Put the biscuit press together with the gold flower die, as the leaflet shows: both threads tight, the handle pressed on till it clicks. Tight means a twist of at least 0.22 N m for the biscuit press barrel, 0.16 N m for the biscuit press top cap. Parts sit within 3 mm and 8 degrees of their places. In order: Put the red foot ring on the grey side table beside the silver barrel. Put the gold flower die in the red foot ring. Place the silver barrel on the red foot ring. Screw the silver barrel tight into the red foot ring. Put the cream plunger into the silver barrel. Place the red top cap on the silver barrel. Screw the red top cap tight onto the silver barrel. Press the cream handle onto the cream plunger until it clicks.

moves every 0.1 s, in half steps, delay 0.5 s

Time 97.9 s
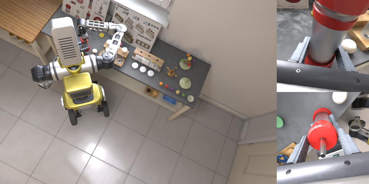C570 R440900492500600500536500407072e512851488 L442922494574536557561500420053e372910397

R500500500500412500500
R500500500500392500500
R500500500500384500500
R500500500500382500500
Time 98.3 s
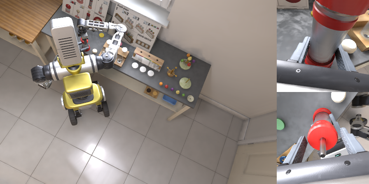C570 R440900492500600500538500408072e512851488 L442922494574536557561500420053e372910397

R500500500500380500500e500486502
R500500500500380500500
R502500500500382500500
R500500500500382502500
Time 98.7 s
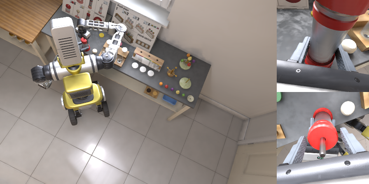C570 R440900492500600500592500462072e512849488 L442922494574536557561500420053e372910397

R500500500500380502500
R500500500500380500500
R500500500500382500500
R500500500500382500500
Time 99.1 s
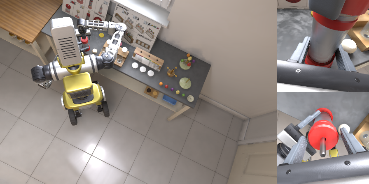C570 R440900492500600500593500537072e512847488 L442922494574536557561500420053e372910397

R500500500500382500500
R500500500500382500500e498488502
R500500500500380500500
R500500500500380500500
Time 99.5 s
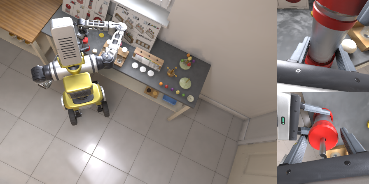C570 R440900492500600500531500595072e513847488 L442922494574536557561500420053e372910397

R500500500500382500500
R500500500500382500500
R500500500500382500500
R500500500500380500500
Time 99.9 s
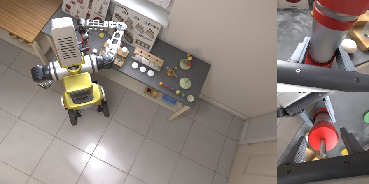C570 R440900492500600500438500578072e512845489 L442922494574536557561500421053e372910397

R500500500500380500500
R500500500500384500500
R500500500500402500500e502492500
R500500500500422500473
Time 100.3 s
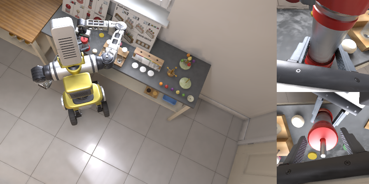C570 R440900492500600500400500503072e513844489 L442922494574536557561500421053e372910397

R500500500500456500500
R500500500500484500500
hold
R500500500500506500500
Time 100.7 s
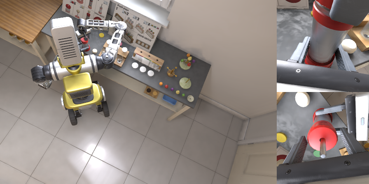C570 R440900492500600500430500429072e513843489 L442922494574536557561500421053e372910397

R500500500500530500500
R500500500500560500500
R500500500500588500500
R500500500500608500500
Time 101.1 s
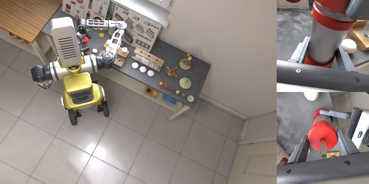C570 R441900492500600500446500416059e513843489 L442922494574536557561500421053e372910397

R500500500500618500500e500502500
R500500500500620500500
R500500500500618500500
R500500500500618500500
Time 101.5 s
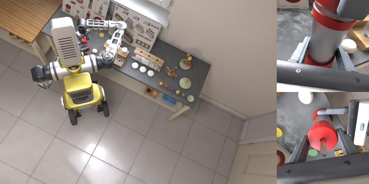C570 R441900492500600500417500444059e513843489 L442922494574536557561500420053e372910397

R500500500500618500500
R500500500500620500500e500502500
R500500500500620500500
R500500500500618500500
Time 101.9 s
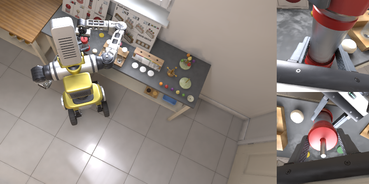C570 R440900492500600500404500527059e513844489 L442922494574536557561500420053e372910397

R500500500500618500500
R500500500500620500500
R500500500500620500500e500502500
R500500500500618500500
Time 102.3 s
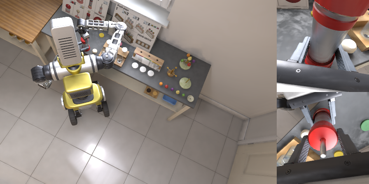C570 R440900492500600500449500586059e512845489 L442922494574536557561500420053e372910397

R500500500500618500500
R500500500500620500500
R500500500500620500500
R500500500500618500500
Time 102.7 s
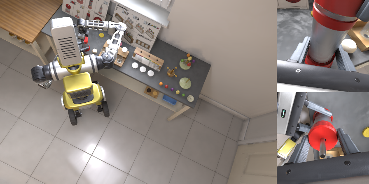C570 R440900492500600500534500594059e512847488 L442922494574536557561500420053e372910397

R500500500500618500500
R500500500500620500500e498502500
R500500500500620500500
R500500500500616500500
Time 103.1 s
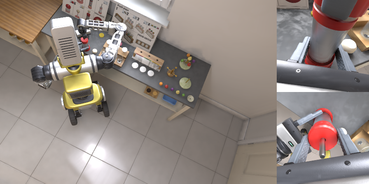C570 R440900492500600500594500534059e512848488 L442922494574536557561500420053e372910397

R500500500500600500500
R500500500500580500500
R500500500502550500500
hold
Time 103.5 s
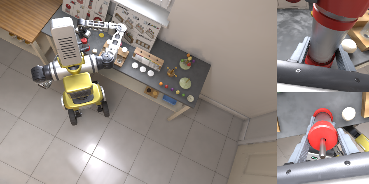C570 R440900492500600500581500441059e512850488 L442922494574536556560500420053e372910397

R500500502
hold
R500500502500506500514
hold
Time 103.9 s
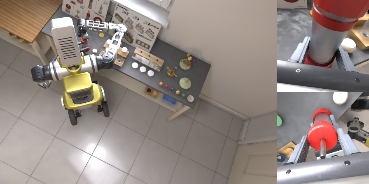C570 R440900492500600500539500408060e512851488 L442922494576536555559500419053e371910398

hold
hold
R500498498
R500486498
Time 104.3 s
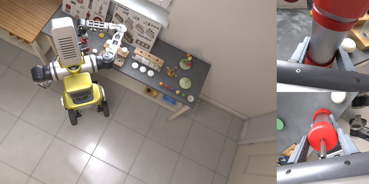C570 R440900492500600500536500407074e512851488 L442922494575536556560500420053e372910398

R500470500500500500505
R500442500
R500422500500496500500
R502418498500478500500e499450506
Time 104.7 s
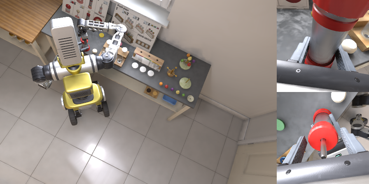C570 R440900492500600500535500406074e512851488 L442922494574536557561500421053e372910397

R506430497500454500500e506442503
R511458495502430500500e512458499
R513484495502416500497
R513500495500410500507
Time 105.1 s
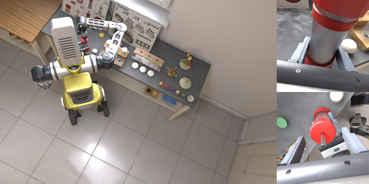C570 R441889492500600500536500407079e512846489 L442922494574536557561500421053e372910397

R513500495502408500500
R513500493502406500500
R513500493502406500500
R511500493502408500500
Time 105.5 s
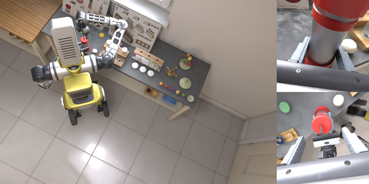C570 R442879491499600501574501433076e514838489 L442922494574536557561500421053e372910397

R513500495504408500500
R513500495504408500500
R513502495504408500503
R511502495504408500500
